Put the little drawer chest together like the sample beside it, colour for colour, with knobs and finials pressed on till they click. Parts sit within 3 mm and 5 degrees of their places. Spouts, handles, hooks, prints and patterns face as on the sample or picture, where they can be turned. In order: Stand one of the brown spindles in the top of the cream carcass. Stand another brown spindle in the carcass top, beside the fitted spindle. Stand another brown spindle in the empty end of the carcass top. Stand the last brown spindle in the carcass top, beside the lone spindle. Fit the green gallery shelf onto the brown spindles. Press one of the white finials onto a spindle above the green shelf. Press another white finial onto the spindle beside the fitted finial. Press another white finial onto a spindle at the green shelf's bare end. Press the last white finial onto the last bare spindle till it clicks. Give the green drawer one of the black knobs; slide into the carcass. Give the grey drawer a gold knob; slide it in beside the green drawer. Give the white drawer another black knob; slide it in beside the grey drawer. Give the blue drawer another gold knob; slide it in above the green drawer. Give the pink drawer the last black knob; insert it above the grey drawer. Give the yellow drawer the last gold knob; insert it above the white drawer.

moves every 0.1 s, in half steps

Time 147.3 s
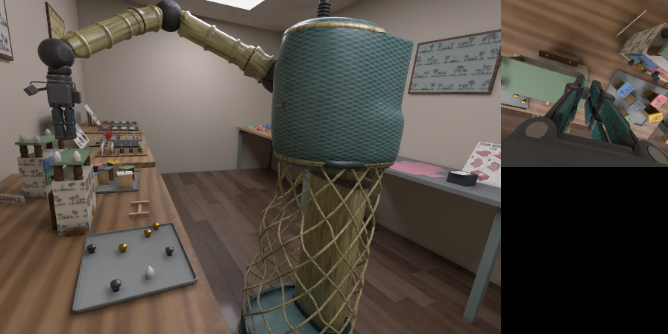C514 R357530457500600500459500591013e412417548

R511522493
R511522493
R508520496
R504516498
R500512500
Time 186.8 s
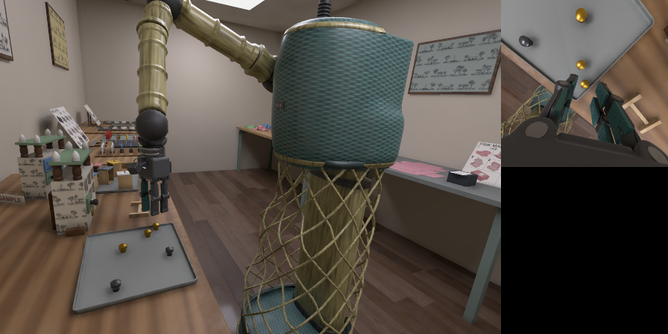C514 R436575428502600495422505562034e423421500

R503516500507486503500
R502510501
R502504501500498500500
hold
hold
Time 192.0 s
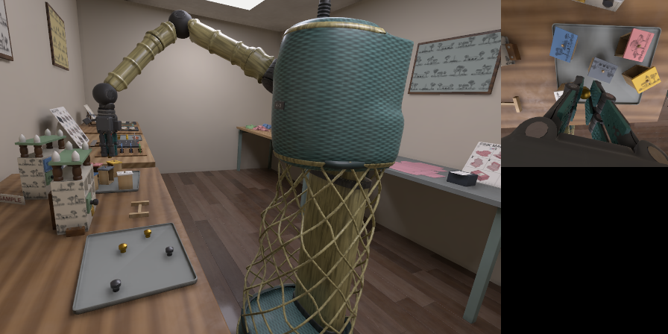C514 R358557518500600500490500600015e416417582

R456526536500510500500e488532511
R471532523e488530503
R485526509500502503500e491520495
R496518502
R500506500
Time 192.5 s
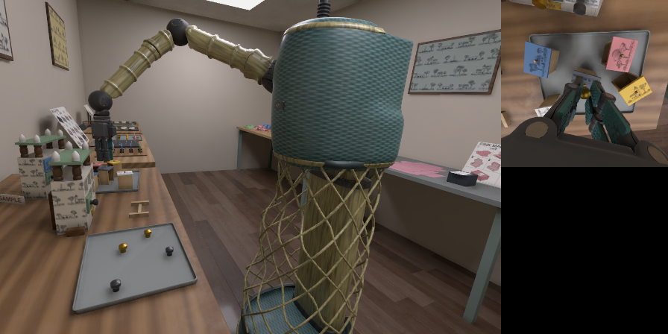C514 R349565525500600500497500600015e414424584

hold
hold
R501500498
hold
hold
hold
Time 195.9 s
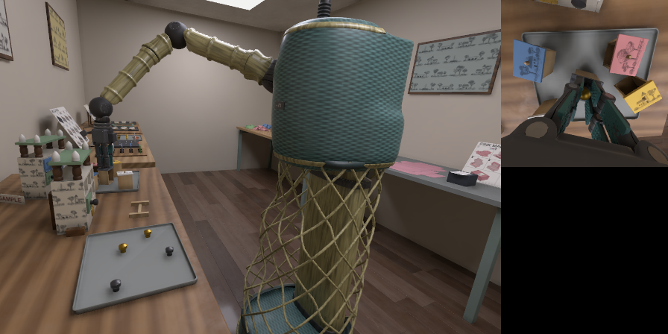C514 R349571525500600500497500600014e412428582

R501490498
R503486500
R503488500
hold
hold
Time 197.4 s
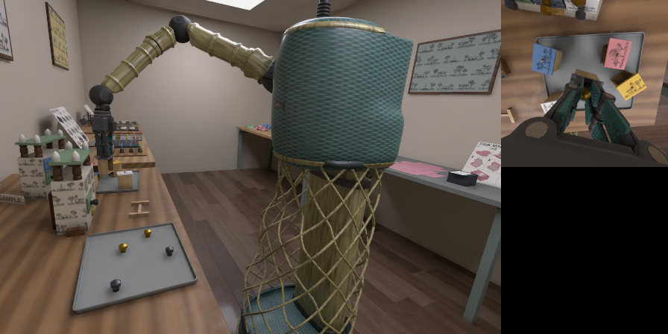C514 R350557525500600497499503600014e417419587

R534412483482518501500e541458561
R547424473474524500500e545464569
R560444463470530499500e543476571
R566460456466534498500e538484564
R569482453466536498500e530490552
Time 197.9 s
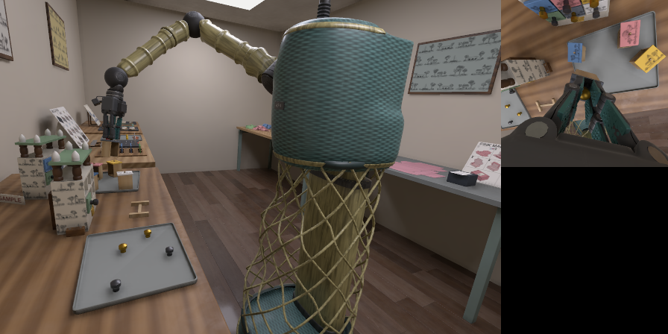C514 R363538517495596474522526594014e428410604

R567498451466536498500
R567512448467538497500
R567518448469538493500
R567524448472538490500
R564528449473538489500
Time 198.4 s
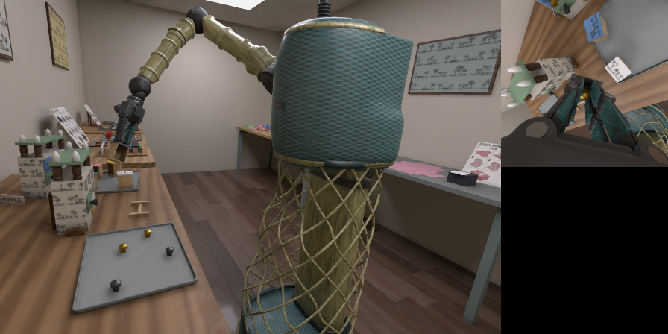C514 R379540504487587452551548572014e431404603

R561532446474540487500
R561534443476540488500
R557538441477540487500
R552538442477542487500e469508398
R547540448477542487500e466524411
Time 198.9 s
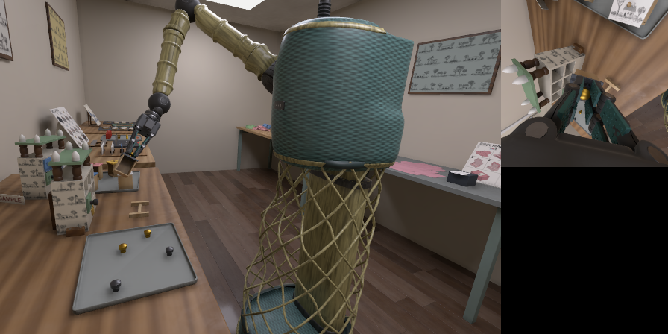C514 R395549489475576440578552535014e424400576

R542540451476542488500e463542432
R535538453473540492500e459562452
R528536458473540496500
R523532462471538498500
R519528467470536499500
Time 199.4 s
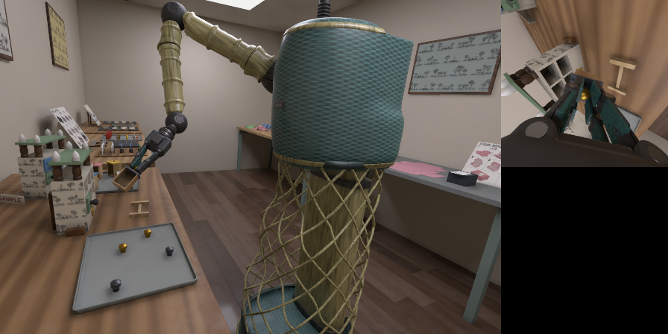C514 R405560476455563437587548485014e413416563

R515526471468534502500
R514524476468532502500
R513522477468530502500e469610501
R510520478466528504500
R510518478468526505500
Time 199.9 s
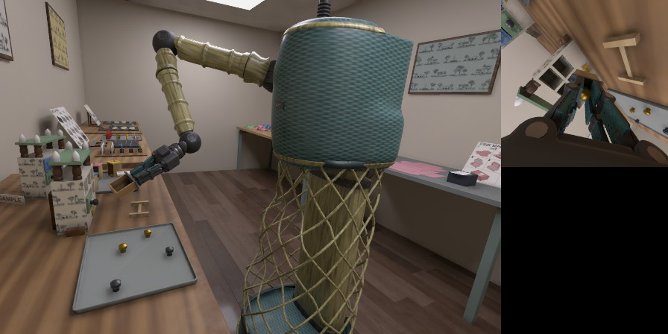C514 R408566469434543438575539447014e404445563

R511518480468526505500
R512518482465526505500
R511518480464524507500
R509518479463524508500e498608470
R507518478463524508500e503604464
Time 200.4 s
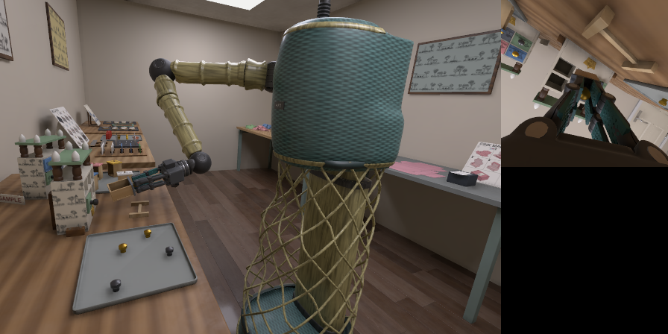C514 R410571465420523445559523423014e401474558

R498518473465522508500
R491518470468520508500
R483516471474516507500
R476510473481510505500
R478504480490504502500
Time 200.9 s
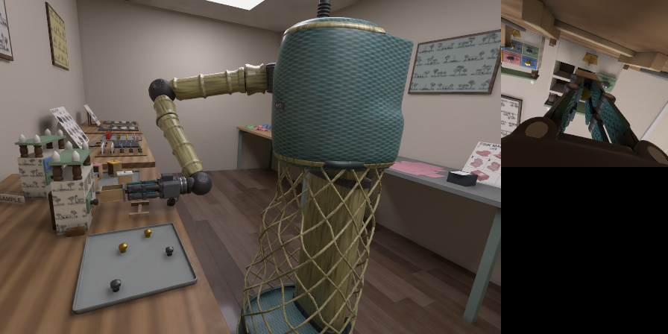C514 R407575458409503458542502409014e404494551

R485502490496502502500
R493500497
hold
hold
hold
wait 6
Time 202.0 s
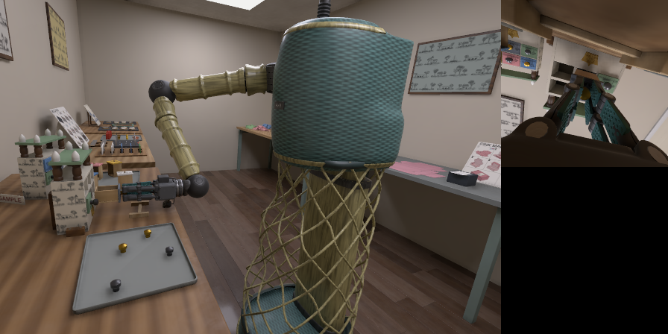C514 R404576456409500459541500409014e404495550

R495500496
R491500493498502499500
R489500491
R488500490
R486498492
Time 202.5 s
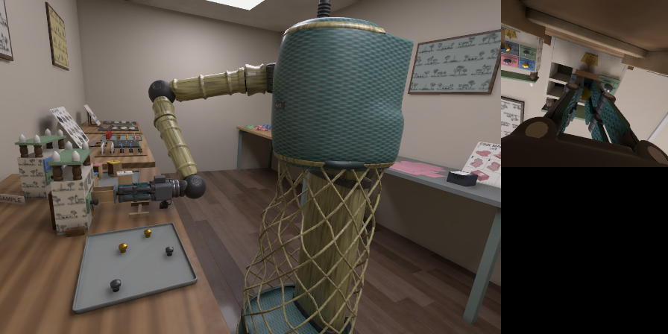C514 R401576454408501460540499408014e404495550

R488498493
R489500494
R491500495
hold
R498498499
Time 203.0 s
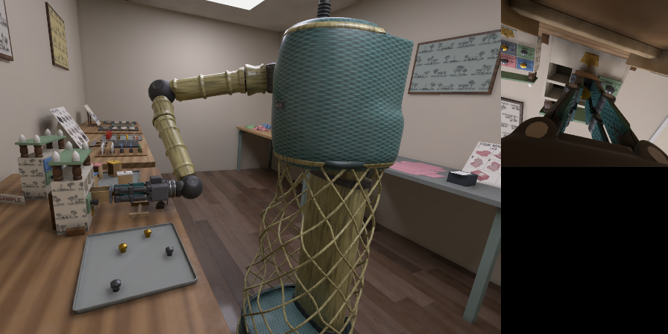C514 R399576453408501460540499408014e404494549

hold
hold
R491500495
R479500491
R467500484
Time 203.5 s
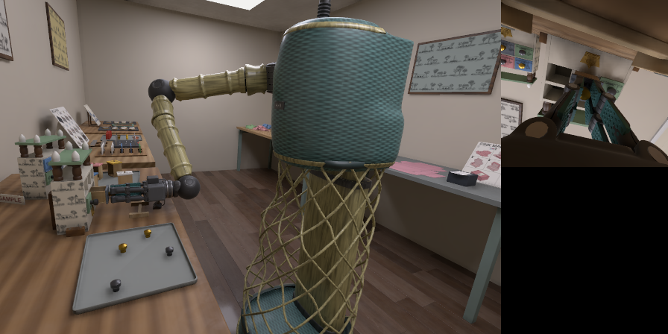C514 R396576452408501460540499408014e404494549

R461498482
R461498482
R464500484e499488489
R473500489e499492492
R483498492e500496497
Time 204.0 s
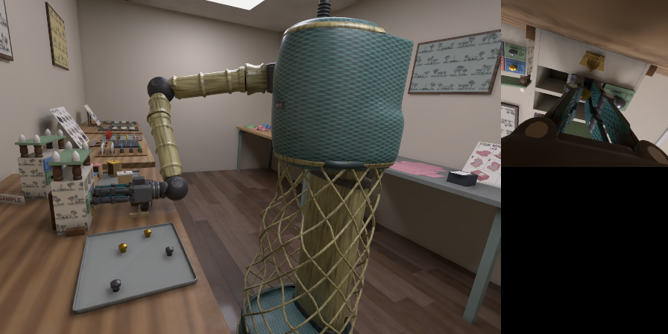C514 R387576448408500460540499408014e403491548

R491498495
hold
hold
hold
R494500495500502500520
hold
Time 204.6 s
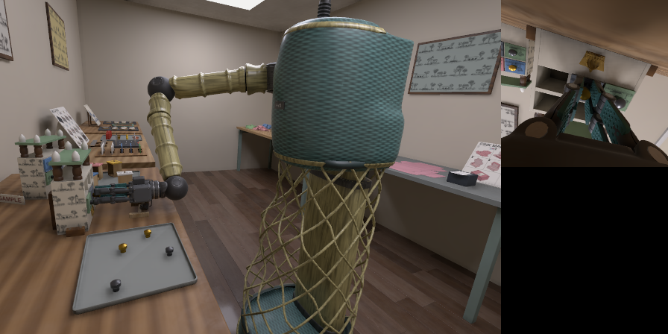C514 R386576448408501460540499408015e403491548

hold
hold
R506498502
R513498506
R528498507503498500500
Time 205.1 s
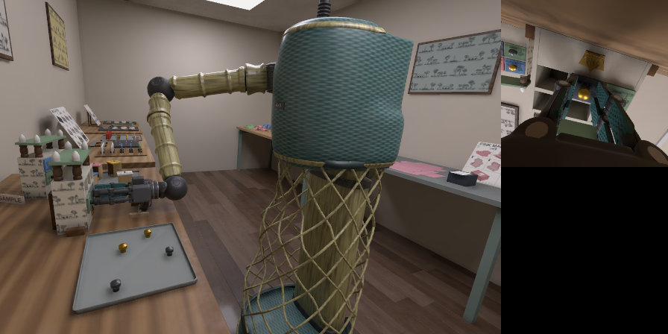C514 R387576448408501460540499408035e403492548

R546498506507494501500
R561492495516488502500
R570486479526482503500
R570482464534472502500
R560482453540464501500e495416458
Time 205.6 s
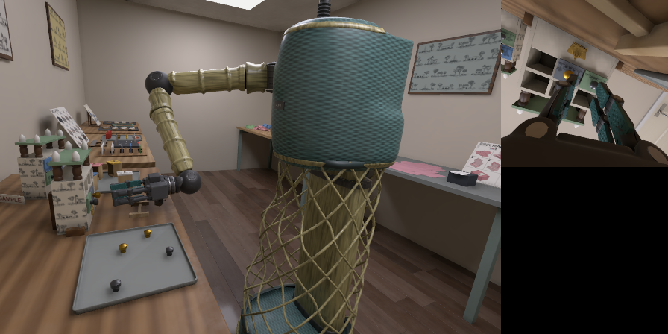C514 R403573444415508448553516416035e402484543

R551484449542460503500
R544486448543456504500
R539488452543454504500
R537490458540452504500
R537492460539450506500e520390452
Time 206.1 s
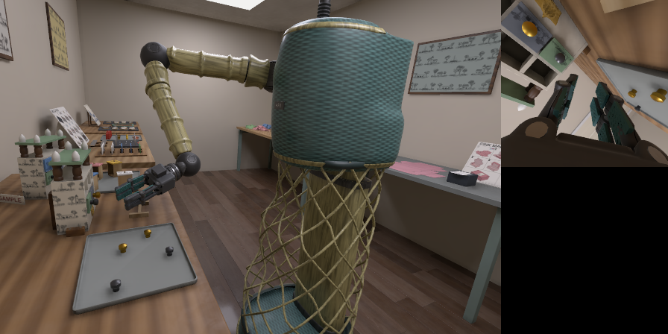C514 R415570431441531425578544456035e404458532

R537494460538448507500
R536494462537448509500
R536496465535448510500
R533498468534448512500
R535498469530448514500e538430446
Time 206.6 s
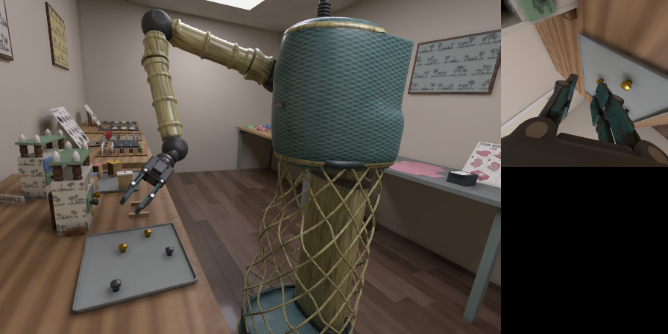C514 R425569421476553419581557514035e411433518

R534500471529448515500e536442452
R532500472527446517500e530456463
R533502475526446518500
R530502478523446519500
R532502479523446519500
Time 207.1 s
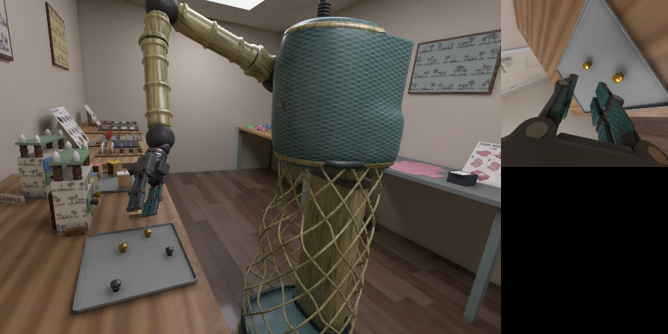C514 R434570413504571430550559563035e419422507

R531502481522446520500
R528502481522446523500
R528502481522446523500
R529500480522446523500
R528500481522448523500e492528494
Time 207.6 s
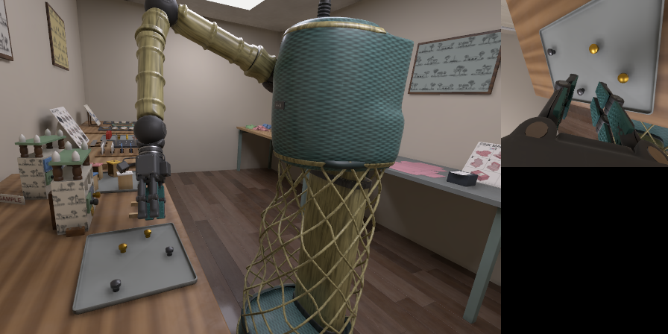C514 R442570408518586453498548588035e419424506

R528500484522448523500e502520478
R527498483524448524500e515510458
R529496480524448524500
R532498477524448524500
R530504475524450524500
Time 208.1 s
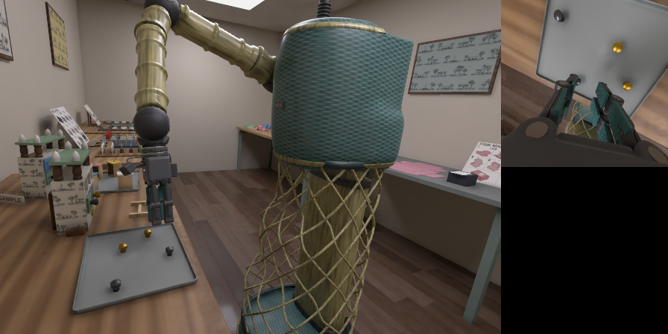C514 R449570403513598482447522582035e424427494

R530512475521454522500e547502422
R527522478516460518500e539514432
R521530483513468513500e532520444
R514528488508478509500e524520458
R508522493505488507500
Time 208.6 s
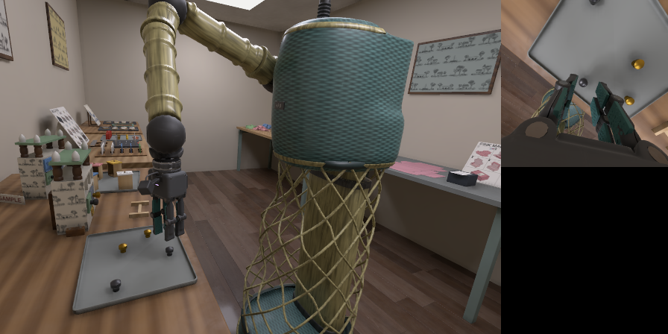C514 R455576398501600499420502560035e433431477

R504512498
R500506500
R500500500500500500500
R500500500
hold
hold
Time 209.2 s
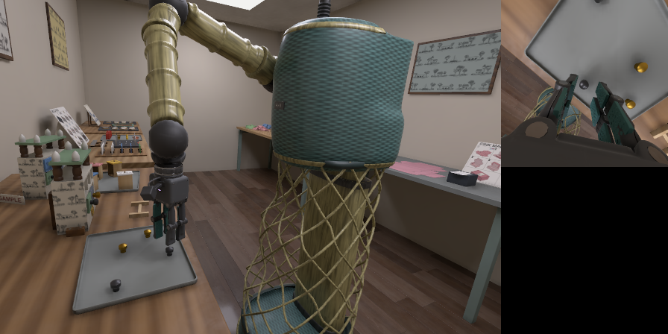C514 R456578397500600500419500558035e434432475

hold
R500510500
R500524500
R501534498
R501536498
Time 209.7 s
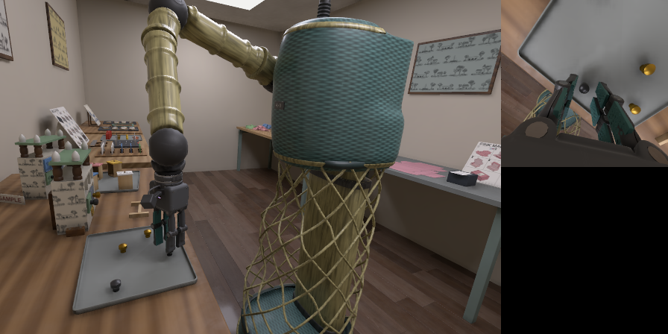C514 R456583397500600500419500558035e435435473

R501530498e498524493
R500522500
hold
hold
hold
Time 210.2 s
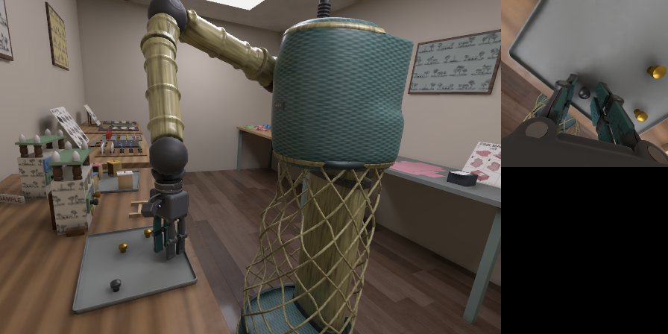C514 R456587397500600500419500558035e434438472

R500500500
hold
hold
R500498500500500500465
hold
hold
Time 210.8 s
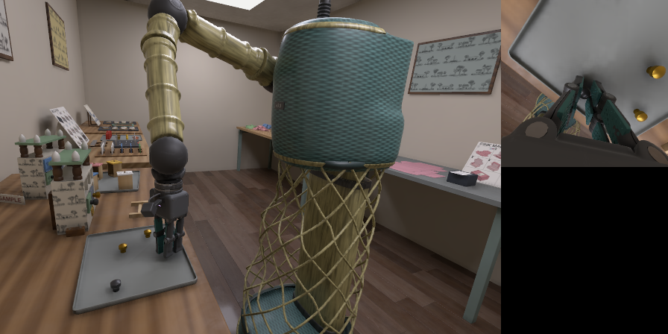C514 R456587397500600500419500558015e434438472

hold
hold
hold
R500494500
R500482500
R499464504
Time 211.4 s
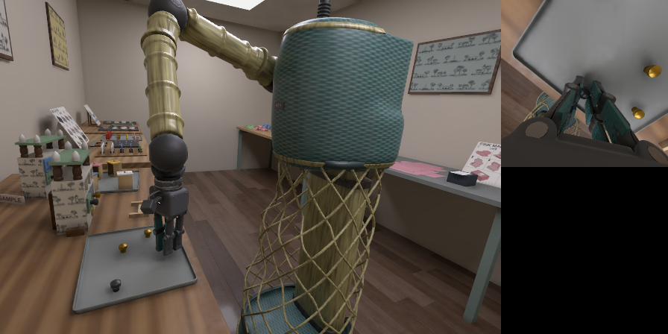C514 R456585397500600500419500558015e435437472

R497448510500498500500
R490436522499496502500e488452537
R484434536499494502500
R473446556499490502500
R464464571499486502500e478454562
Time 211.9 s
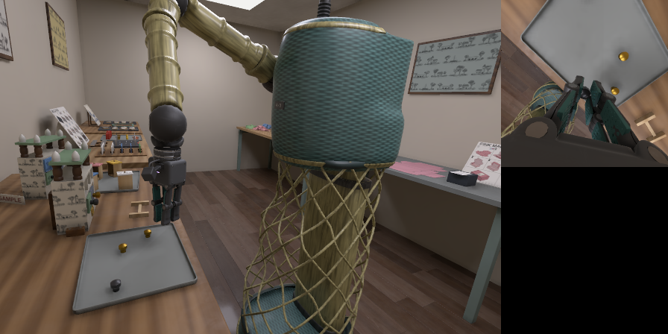C514 R451569407498600498415499553015e432423483

R457482583498484503500e473464568
R452498589499482504500e473474566
R450512591501478506500e474484558
R449518590501476506500e475490557
R449522590502476504500e476492555
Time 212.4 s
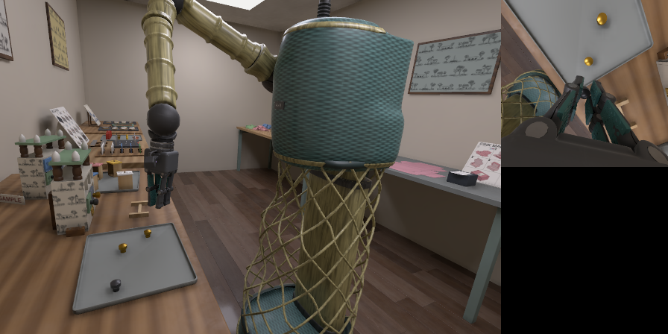C514 R438571432494600496407496535015e425416500

R449520590502474504500e478494557
R449516590502474504500e479492558
R448514591502472504500e480492561
R446508590503470505500e482490565
R446502590503470505500e483490569
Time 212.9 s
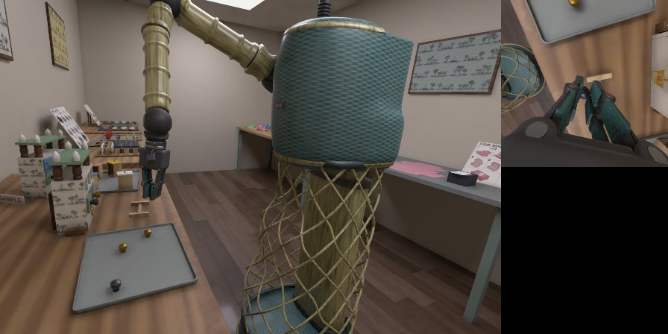C514 R424575457491600495401492509015e419414517

R443494587505470504500e486486576
R441486586506470502500e490484579
R439480582506468502500e493484586
R439476579506468499500e493486592
R436470577507470498500e495488599
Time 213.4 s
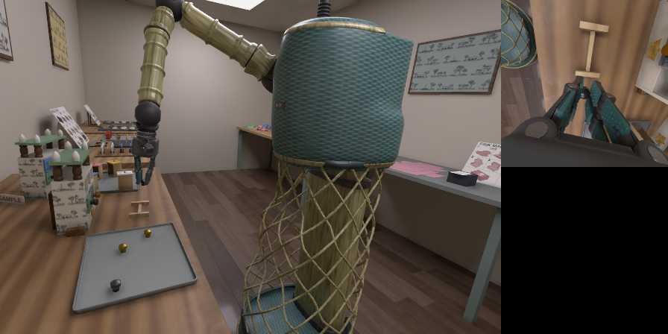C514 R407570480491600497403491479015e416410541

R433466574507470498500e497496606
R433464572505472497500e499502610
R431464570504474495500e502508612
R429468569504478495500e504516603
R431474567505482494500e505522593
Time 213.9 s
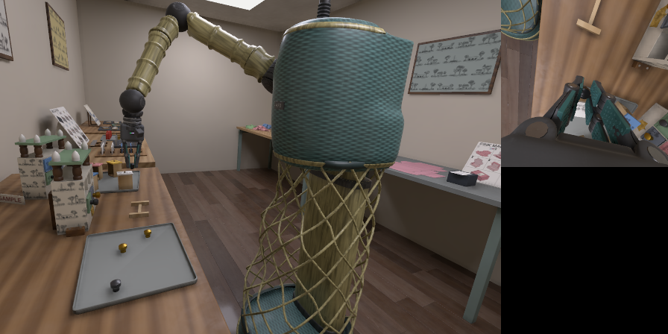C514 R388561500496600499410496456015e417412571

R437486560505486494500e501526575
R446500552502490494500
R459516539
R472524526500496500500
R486522512
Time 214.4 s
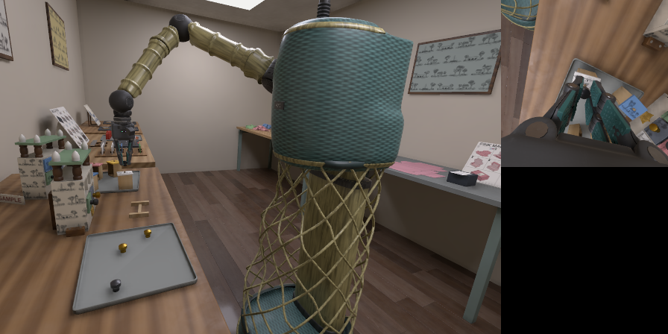C514 R377563511500600500413500450015e416419585

R495516503
R500510500
hold
hold
hold
R501498498501500498500
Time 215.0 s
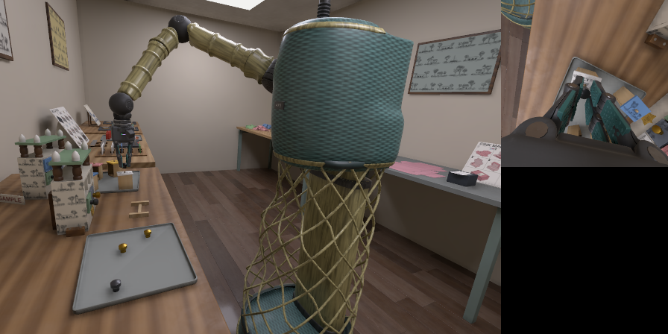C514 R376565511500600500413500450015e415421584

hold
hold
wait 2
R501504498
R500508497
R500512497
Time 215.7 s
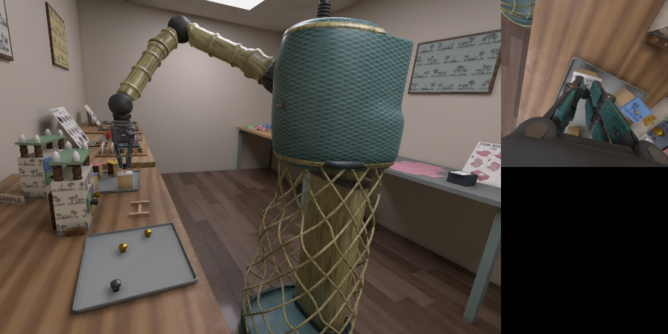C514 R376566511500600500413500450015e415421584

R501512498
R500512500
R500512500
R501510498
R501508498
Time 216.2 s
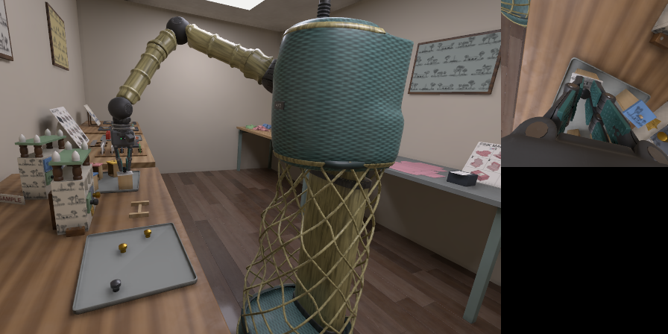C514 R376569511500600500413500450015e414423582

hold
hold
hold
R500506500
R500510500e496510502
R501516498e496510502
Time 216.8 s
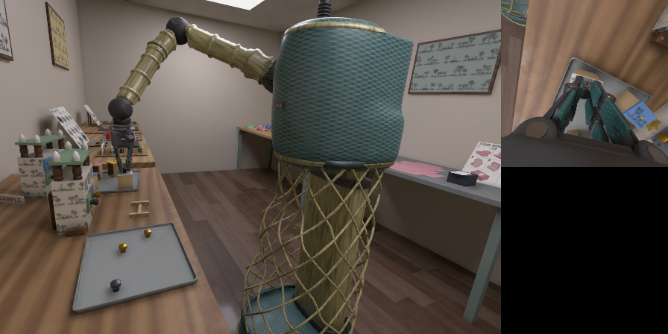C514 R376570511500600500413500450015e413424582

R501522498e494514495
R500526500500500500500
R500528500
R500530500
hold
hold
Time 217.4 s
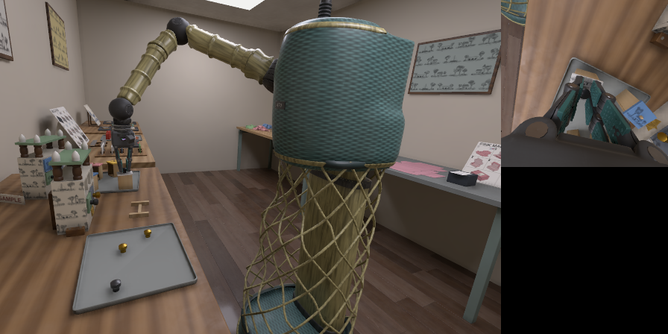C514 R376570511499600500413500450015e413424582

R500520500
R501506498
R505478494498506499500
R510446485498512499500e515468510
R521420471500522497500e519456508
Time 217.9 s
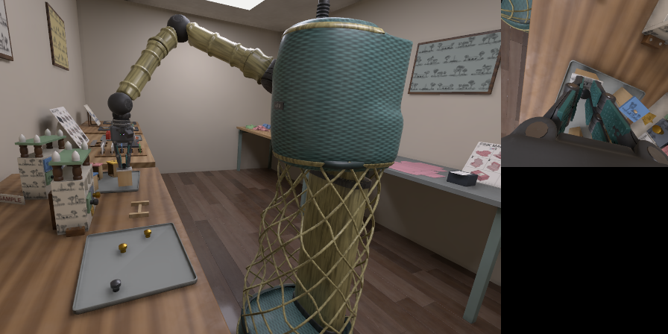C514 R376565509500600499411500454015e415420583

R532418459497536495500
R537438448493552492500
R539460439489564491500
R540482437486570492500e507476475
R540496440482574491500
